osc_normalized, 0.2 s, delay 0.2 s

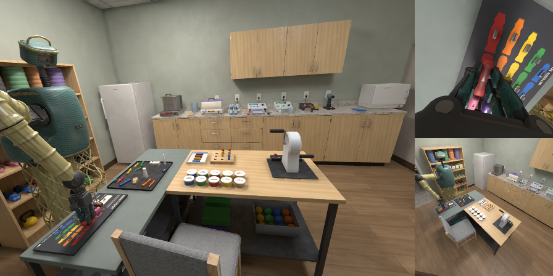R 544 -443 53, 0 -1 -100, -100 -10 0, 21. Base. Camera 1313 -1060 712, -16 93 -33, 99 15 -6

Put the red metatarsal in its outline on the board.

[-0.002, 0.006, -0.021, 0.000, 0.000, 0.000, 0.82, 0.000, 0.000, 0.000]
